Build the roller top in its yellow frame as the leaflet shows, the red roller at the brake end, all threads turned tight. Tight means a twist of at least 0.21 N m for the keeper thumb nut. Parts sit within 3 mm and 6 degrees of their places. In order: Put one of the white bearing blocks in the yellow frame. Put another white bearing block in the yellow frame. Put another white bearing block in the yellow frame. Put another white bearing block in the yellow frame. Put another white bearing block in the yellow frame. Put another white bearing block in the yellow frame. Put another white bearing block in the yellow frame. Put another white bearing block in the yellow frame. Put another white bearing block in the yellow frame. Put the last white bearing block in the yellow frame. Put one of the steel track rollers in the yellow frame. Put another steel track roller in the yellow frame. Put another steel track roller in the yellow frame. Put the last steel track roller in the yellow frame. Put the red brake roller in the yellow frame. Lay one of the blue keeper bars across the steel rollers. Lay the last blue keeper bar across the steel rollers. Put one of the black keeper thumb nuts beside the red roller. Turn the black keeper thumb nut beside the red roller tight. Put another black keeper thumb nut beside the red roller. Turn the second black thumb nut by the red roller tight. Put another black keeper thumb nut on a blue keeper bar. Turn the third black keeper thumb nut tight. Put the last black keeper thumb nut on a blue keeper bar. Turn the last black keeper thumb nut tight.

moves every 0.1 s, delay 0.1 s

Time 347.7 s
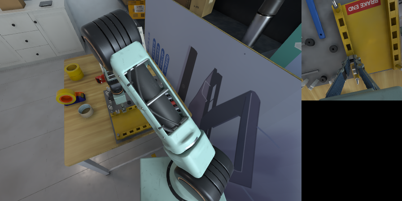C553 R456671361501600500538500408023e483533311

hold
R500499500
R499491500500499500500
R498482501500496500504
R492479505499486500500
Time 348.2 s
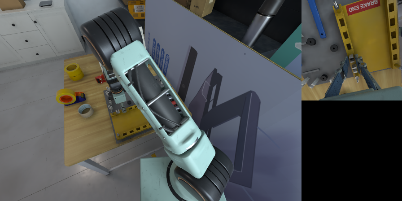C553 R456667361500600500541500409028e484531310

R485482510499475500500
R478490514500464500500
R473496516500456500500
R471499517500454500500
R471499518500453500500
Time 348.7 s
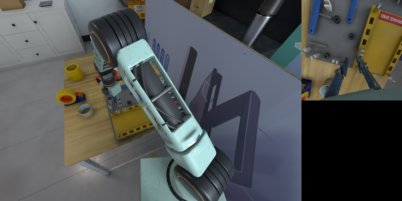C553 R444661369501600500590499456029e485535316

R473499517500455500500
R475500515500459501500
R479500513500465501500
R484502510500474501500
R491506506500485501500
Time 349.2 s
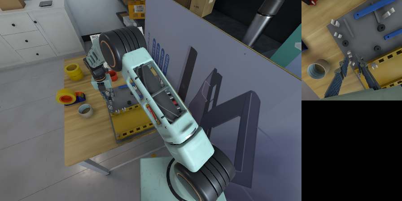C553 R432661376501600500597500525029e484545323

R497509502501494500500
R499506500501498500500
hold
hold
hold
hold
